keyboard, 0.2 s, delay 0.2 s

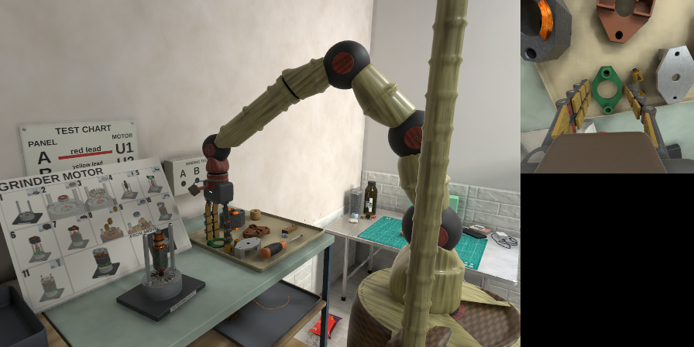R -126 414 928, 0 100 0, 66 0 -75, 65. Camera 440, 0 22 97, 100 0 0

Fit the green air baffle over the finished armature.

> x17
